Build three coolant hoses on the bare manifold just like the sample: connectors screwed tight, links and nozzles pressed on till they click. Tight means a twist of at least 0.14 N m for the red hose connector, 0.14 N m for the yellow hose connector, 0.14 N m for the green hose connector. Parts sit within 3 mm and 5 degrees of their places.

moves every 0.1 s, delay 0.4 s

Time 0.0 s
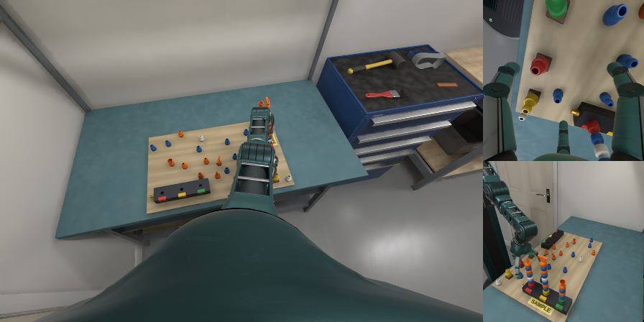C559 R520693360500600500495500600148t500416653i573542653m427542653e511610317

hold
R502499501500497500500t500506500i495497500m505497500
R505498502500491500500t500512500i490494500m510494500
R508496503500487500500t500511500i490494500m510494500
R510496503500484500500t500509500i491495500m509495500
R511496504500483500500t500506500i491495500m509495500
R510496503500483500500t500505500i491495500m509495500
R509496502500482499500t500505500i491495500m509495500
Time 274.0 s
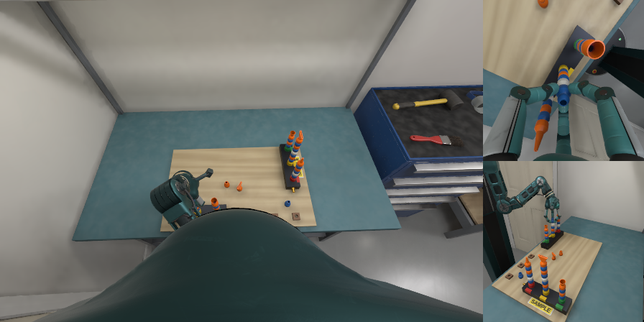C559 R458674313500600500505500400018t500483650i515509650m485509650e498647251

hold
hold
hold
R501507499t500521489i473485482m527485482
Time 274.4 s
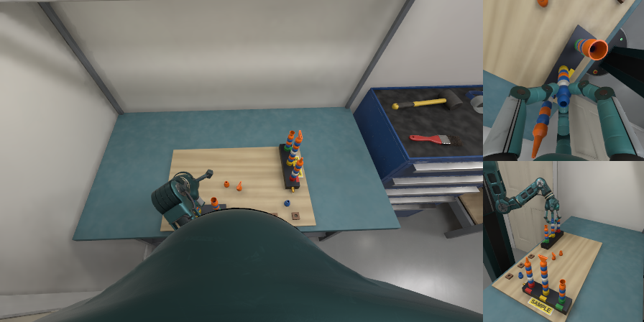C559 R458676314500600501505501400018t500483650i515509650m485508650e497647252

R500501500499500500500t500507497i490494496m510494496
R500500501t500499500i500500501m500500501
R500499500i501500500m499500500
R501492499t500499499i501500499m499500499
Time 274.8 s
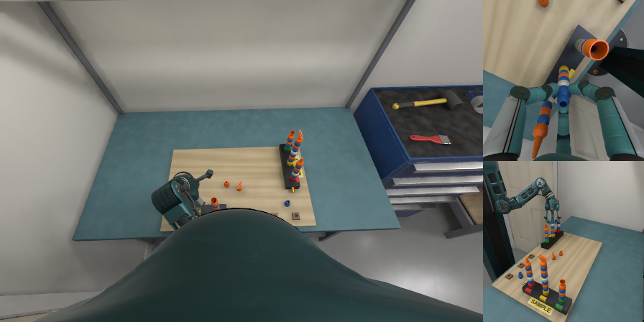C559 R458675314500600501505501400018t500483650i515509650m485508650e497647252

R501484500t500498500i501500499m499501499
R501477501t500494500i505503499m495503499
R501476504500501500500t500490501i509505501m491505501
R505480511500505500500t500491502i509505502m491505502
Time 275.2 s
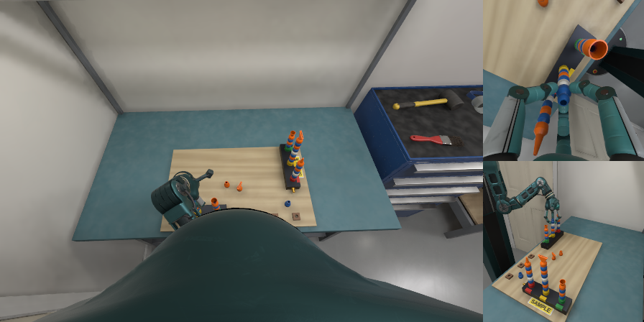C559 R458674313500600500505500400023t500480651i517510651m483510651e498647252

R509484519500509499500
R516492529500514499500t500497501i503502501
R522501535500518500500
R529513537500520500500m499501500
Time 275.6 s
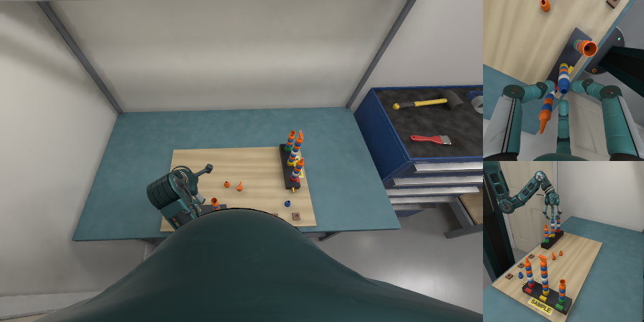C559 R459665315499600500503500400039t500471651i524514651m476514651e494647257

R532524537500520500500
R533533534500519500500
R531540530501518500500
R528545526501516499500
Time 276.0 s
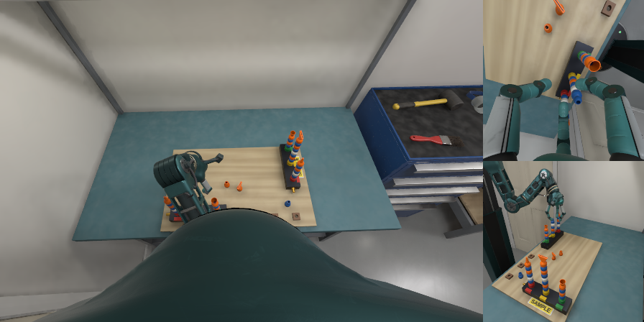C559 R468665328500600500479500402046t500469652i527515652m473515652e492645264

R524548522501513499500
R518545517501510499500
R512540511501507500500
R506531506
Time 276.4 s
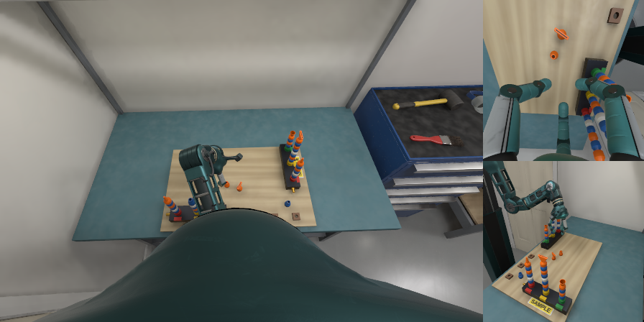C559 R480680341500600499455499411046t500469652i527516652m473516652e494645268

R502523502
R500516500
R499511499
hold
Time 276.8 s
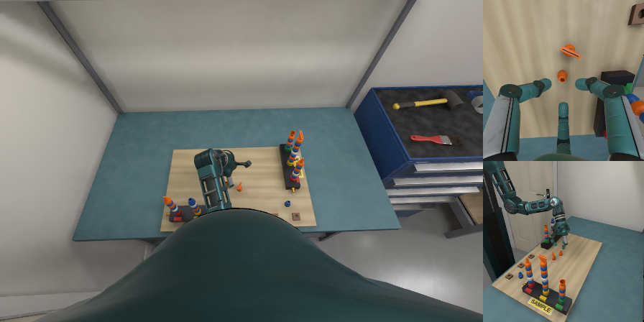C559 R486696346500600499446499416046t500469652i527516652m473516652e495644269

hold
R500500500
hold
R500503500t500503500i498499500m502499500
